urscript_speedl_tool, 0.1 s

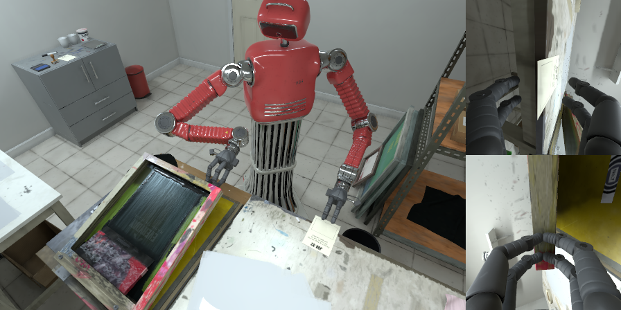R -120 778 675, -51 32 -80, 17 95 27, 0, tips 18 -6 141, 18 6 142, -18 6 142, -18 -8 142. L 346 939 587, -50 37 -78, -20 -93 -31, 78, tips 18 48 146, 18 -46 147, -18 -46 147, -18 42 146. Camera 946, -3 68 73, 100 5 0

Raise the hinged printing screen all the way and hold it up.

speedl(in_tool([-0.001, -0.187, 0.035, 0.63, -0.01, -0.01]), a=5) # right
rq_move(255) # right
set_thumb([0.000, -0.020, 0.025]) # right
set_index([0.000, 0.054, 0.037]) # right
set_middle([0.000, 0.051, 0.035]) # right
set_ring([0.000, -0.039, 0.028]) # right
speedl(in_tool([0.000, 0.000, 0.000, 0.00, 0.00, 0.00]), a=5) # left
rq_move(112) # left
set_thumb([0.000, -0.014, 0.000]) # left
set_index([0.000, 0.014, 0.000]) # left
set_middle([0.000, 0.014, 0.000]) # left
set_ring([0.000, -0.015, 0.000]) # left
